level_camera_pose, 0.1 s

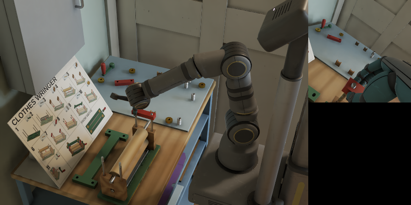R -69 1063 1199, -22 97 12, 40 -2 92, 18, tips 14 25 104, 18 55 105, 4 56 105. Base. Camera 1249, -1 65 76, 100 1 0
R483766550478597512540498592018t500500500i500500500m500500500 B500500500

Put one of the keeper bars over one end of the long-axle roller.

R483766550478597512540498592003t501511497i499492498m500496499
